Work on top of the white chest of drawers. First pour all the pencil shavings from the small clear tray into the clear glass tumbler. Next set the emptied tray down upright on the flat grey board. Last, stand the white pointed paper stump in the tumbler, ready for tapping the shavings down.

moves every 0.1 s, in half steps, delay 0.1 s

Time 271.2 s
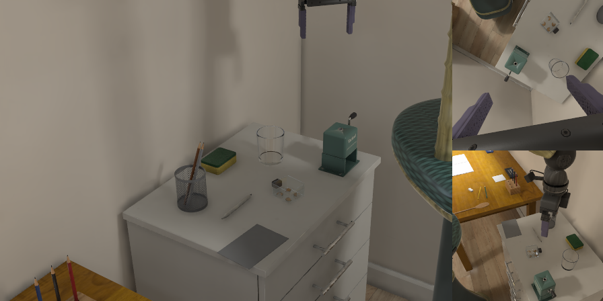C529 R558646656499600500401499484110e602551602

hold
R491518492495496497500
R475546483487490494500
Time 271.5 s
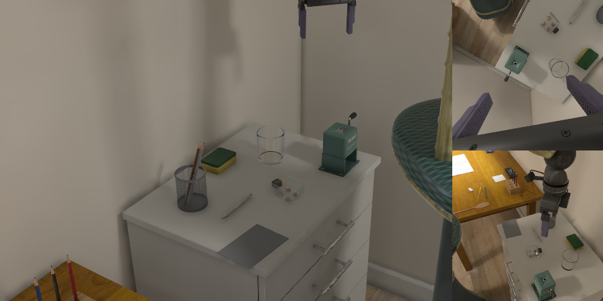C529 R558646656499600500401499483110e602551602

R462570474482484491500
R455582470480482490500
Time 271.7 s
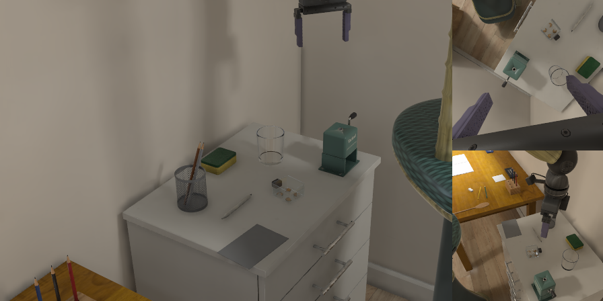C529 R554653654502600494402501479110e599554605

R454588468477482491500
R459588468477482491500
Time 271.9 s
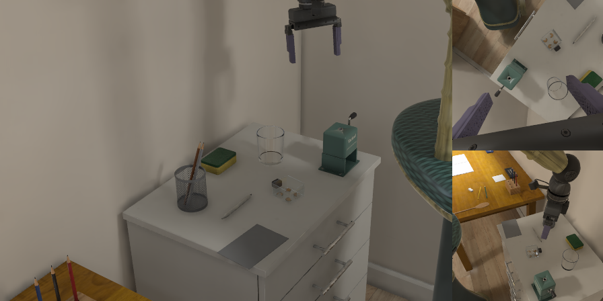C529 R549662650507599487404503472110e593560610

R458588470479482492500
R458588470480482490500
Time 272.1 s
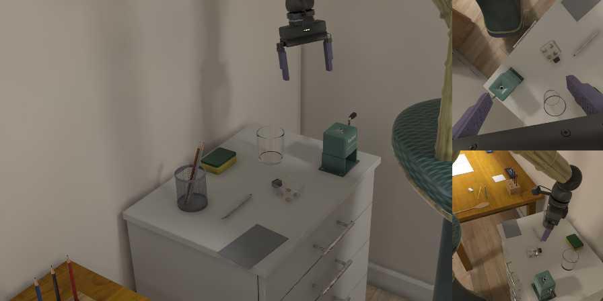C529 R545672647512597479406503465110e587568615

R459588471480484490500
R461590472481484493473
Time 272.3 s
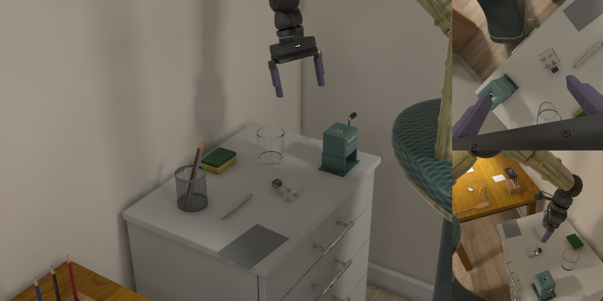C529 R540682644517595472409504458110e580577619

R463590476483484494500
R464590474484484492500
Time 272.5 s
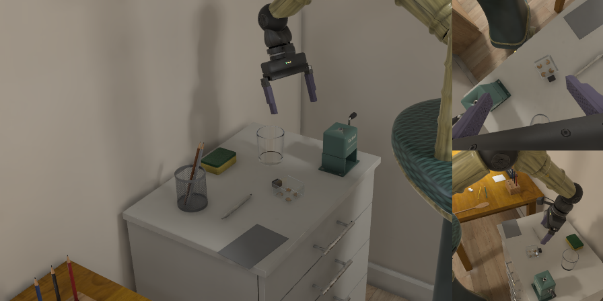C529 R536692641521592467412503453098e574587623

R466592475484486492500
R467594478484488492500
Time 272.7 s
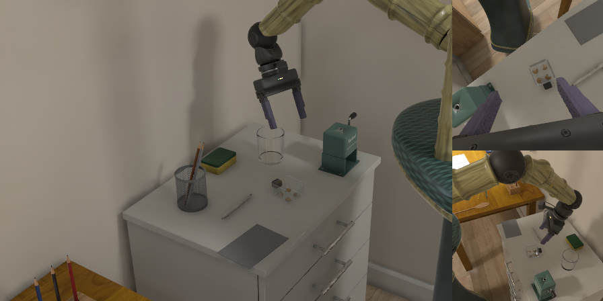C529 R532702638526589462415503447083e569599624

R474594482485488493500
R477594484489490495500
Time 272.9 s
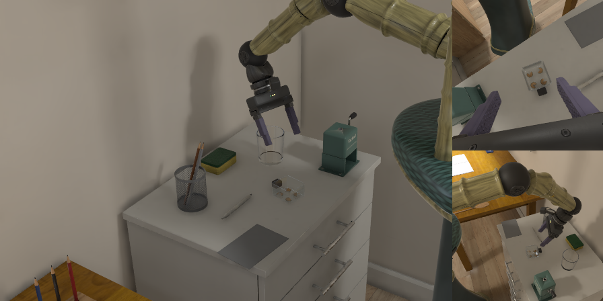C529 R528712636531585458418502443083e564612625

R482590487492492498500
R489582491494494499500
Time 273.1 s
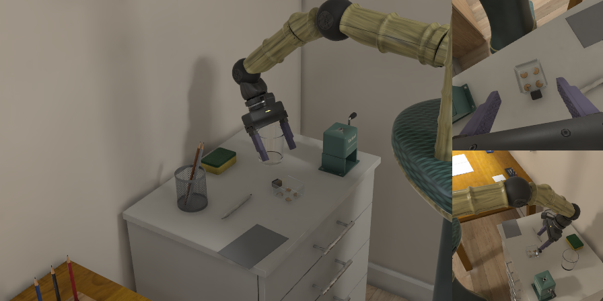C529 R526722634534583456420501440083e560626625

R495556497
R498522499
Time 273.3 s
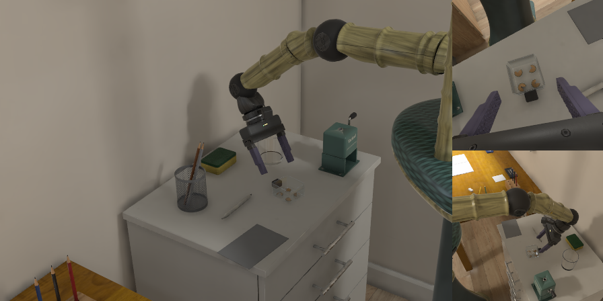C529 R525731633535582454421500439083e559638623

hold
R500498500
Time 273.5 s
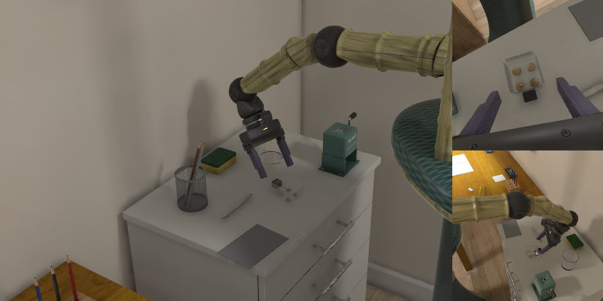C529 R525732633535582454421500439083e558642622

R500500500500500500497
R506512494497498498500
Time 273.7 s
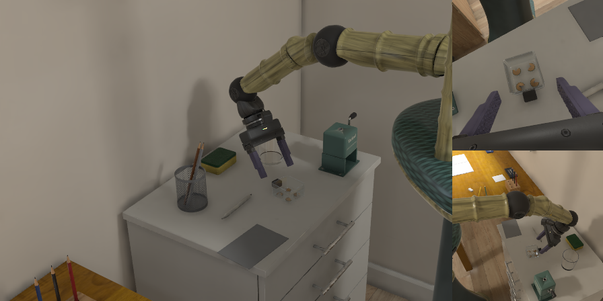C529 R525732633535582455421500439083e558641622

R514528485494494494497
R519538481492492493500
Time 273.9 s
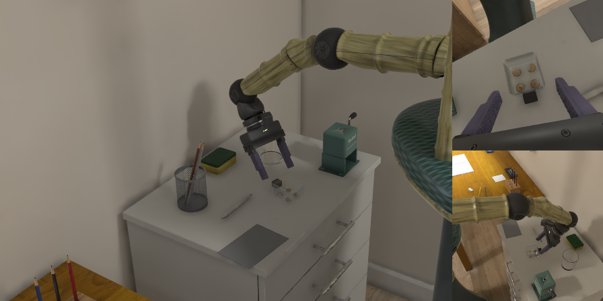C529 R526734632537581454422500438077e558643622

R519536481492492493497
R517532484494494494500
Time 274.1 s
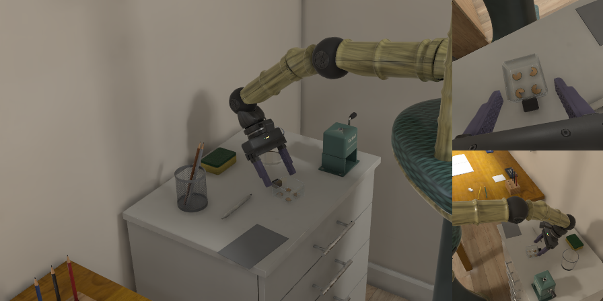C529 R528738630540578453424500435074e558648621

R512526488497496498497
R507516492
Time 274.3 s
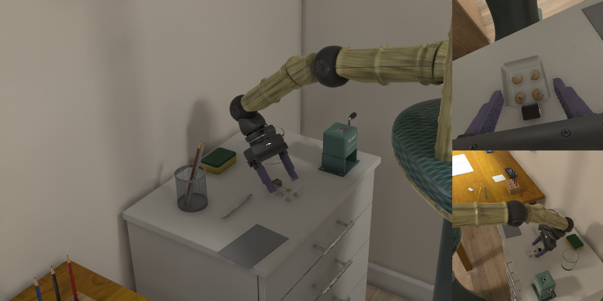C529 R529742629543577452425500434071e558653620

R503506495
hold
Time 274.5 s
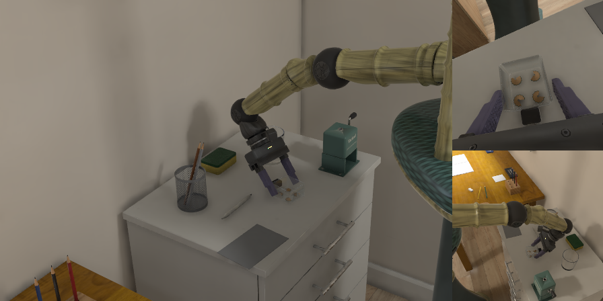C529 R530743628543577452425500433071e558654619

R500500500500500500497
hold
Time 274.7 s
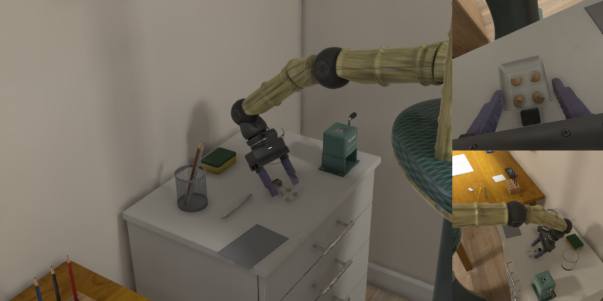C529 R530743628543577452425500433068e558654619

R500498500500500500497
hold
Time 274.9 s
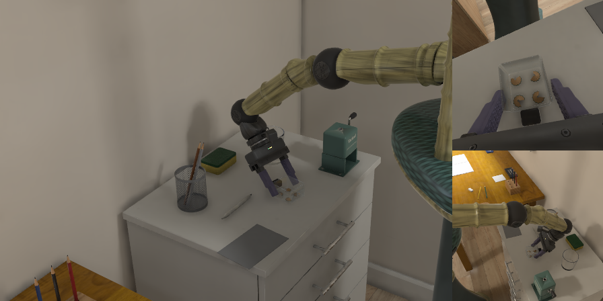C529 R530743628543577452425500433065e558654619

R500500500500500500497
hold
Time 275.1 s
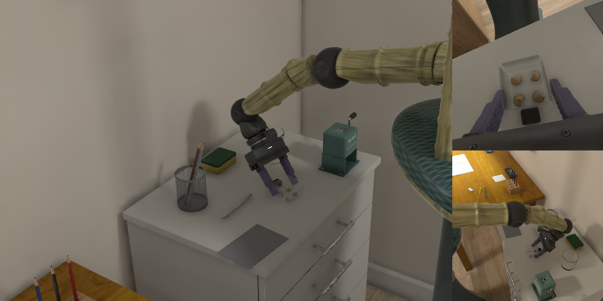C529 R530743628543577452425500434062e558654619

R501498498500500500497
R498498499
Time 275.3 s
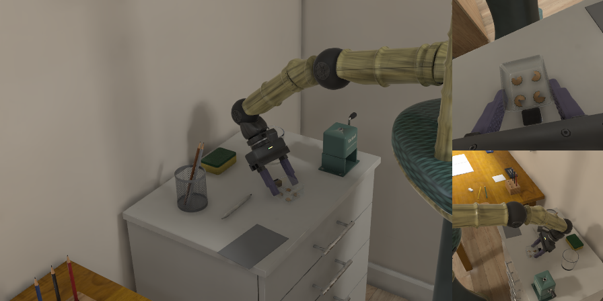C529 R530743628543577452425500434061e559654619

hold
R500486500
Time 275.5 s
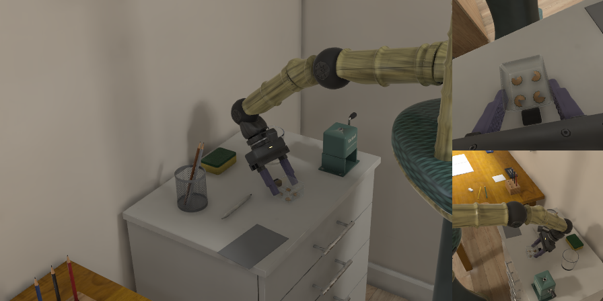C529 R530743628543577452425500434061e558654619

R499464502
R499444506
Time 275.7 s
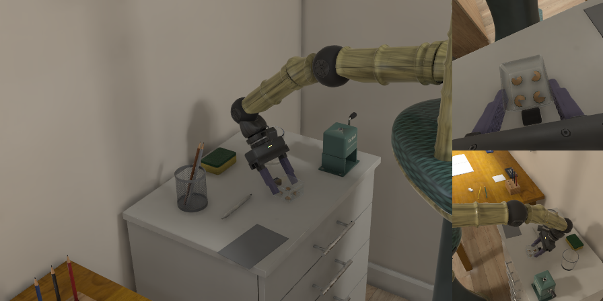C529 R530741628543577452425500433061e558653620

R500436512
R501452510
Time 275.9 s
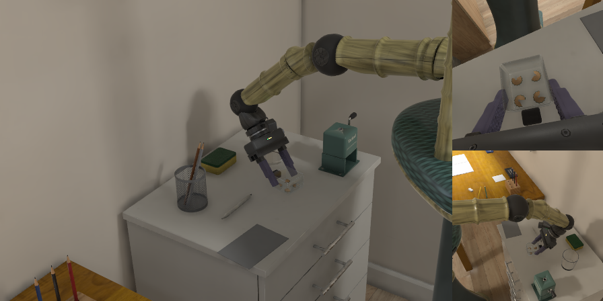C529 R530734629543577452425500433061e558646621

R501478505
hold
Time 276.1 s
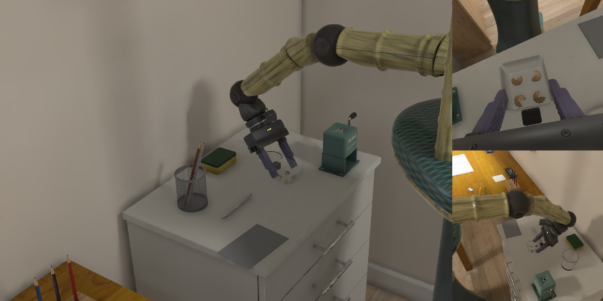C529 R530730630543577452425500434061e558641622

hold
R501500498
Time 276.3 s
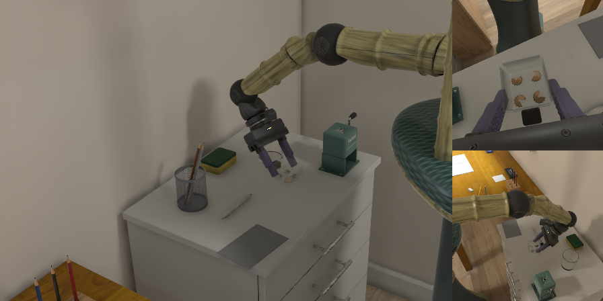C529 R530730631543577452425500434061e558640623

hold
R501496503500504500500
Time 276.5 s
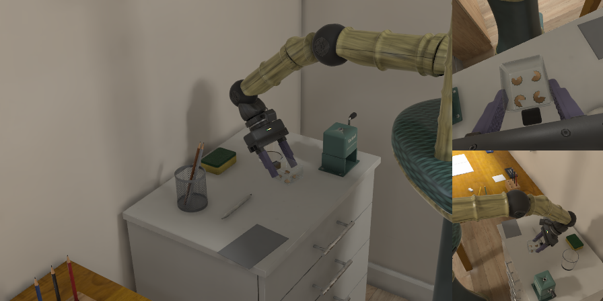C529 R530730630543577452425500433061e558641622

R499484521500516500500
R497470536500526500500
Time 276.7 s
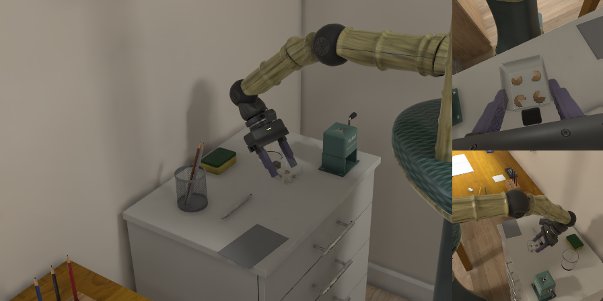C529 R529729630542576451424500435061e558640622

R495464546500534500500
R493466550501538503500
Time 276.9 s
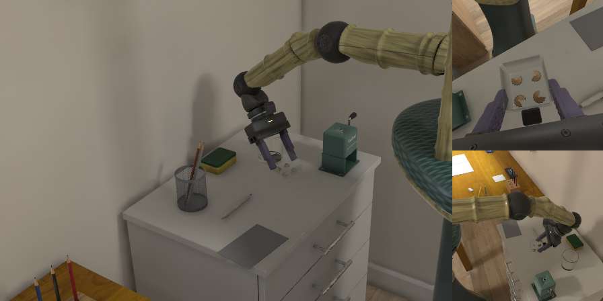C529 R529726635536577446417500444061e561640625

R493470554503538507500
R493470554505536510500
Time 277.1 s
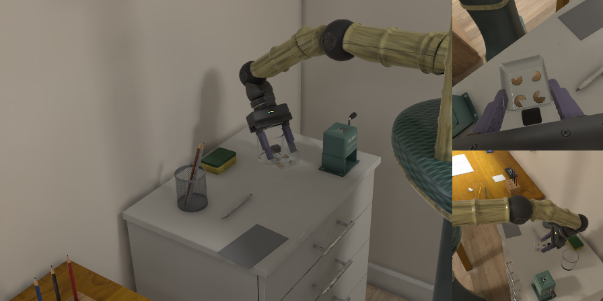C529 R528722641526577442410499457061e564640628

R491474553508534514500
R491478553510534515500
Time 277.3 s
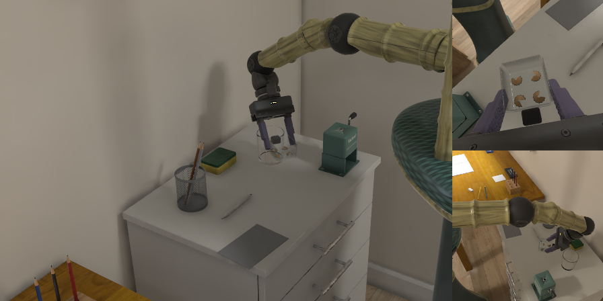C529 R528719647515580441405496470061e568638632

R491480553510534515500
R494480552511534516500
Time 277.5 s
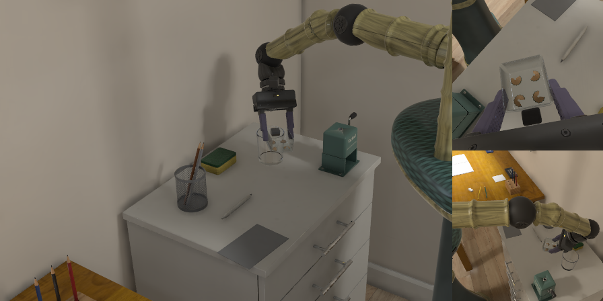C529 R527717653503582443402491482061e572633636

R495482551514532515500
R495486551514532515500
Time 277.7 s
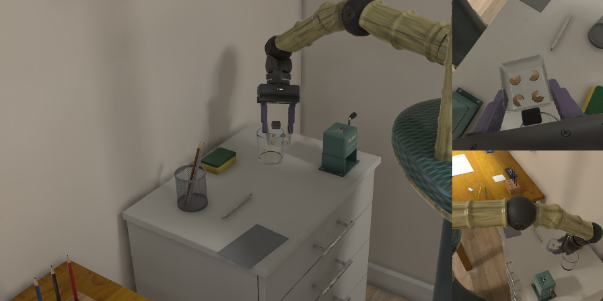C529 R526715659491584447401486494061e577629639

R496488549515532514500
R497486547518532513500
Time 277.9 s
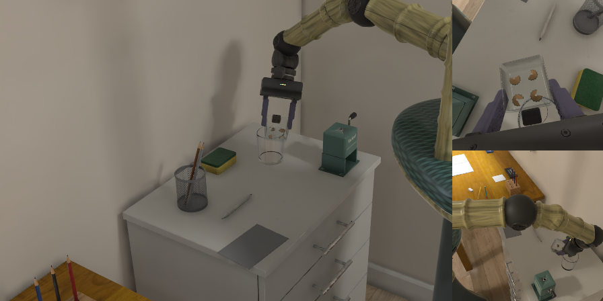C529 R526714665480586453402480506061e581624641

R497486547519532514500
R500490547521532512500
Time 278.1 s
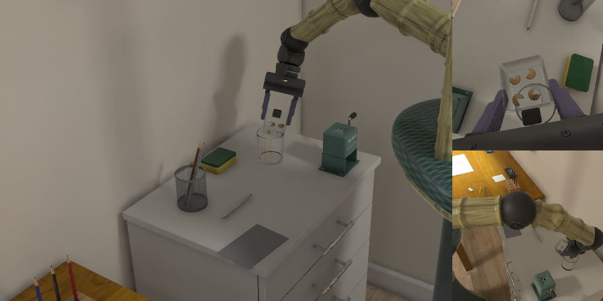C529 R525712670471588462405475516061e584619642

R501492545520530510500
R501490545520530510500
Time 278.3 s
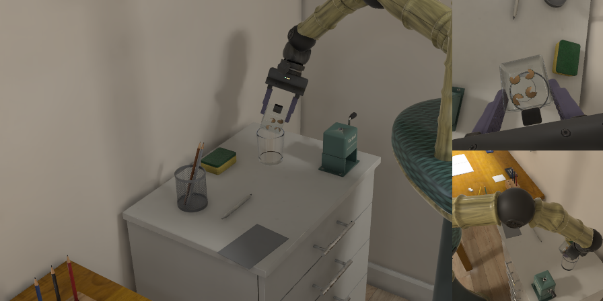C529 R525711675463589473408469525061e588614643

R502490543523532509500
R503492542524532507500
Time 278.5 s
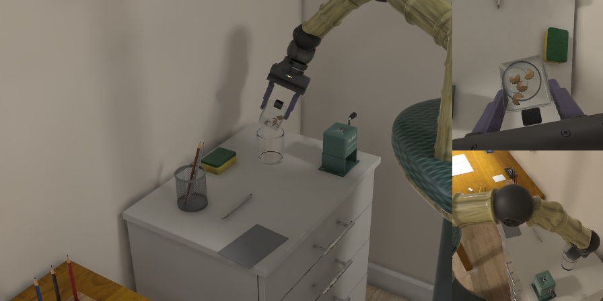C529 R525710680457589485413464533061e590610643

R501492538525530506500
R499492532523528505500
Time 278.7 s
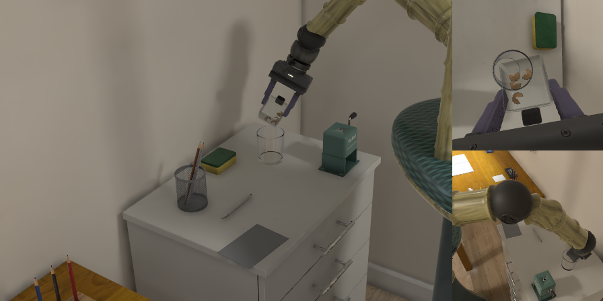C529 R525710684454589498418458540061e592606643

R501492533524528503500
R503496537524530503500
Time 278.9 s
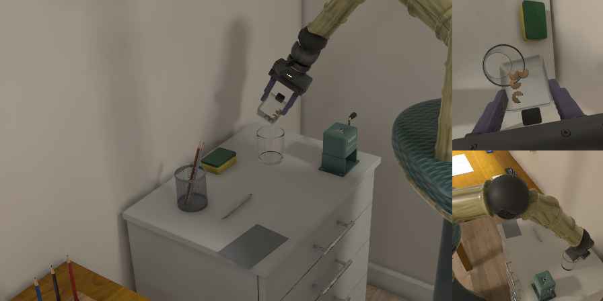C529 R525709687453588510423454544061e592603642

R501496533522526502500
R500496523519520500500
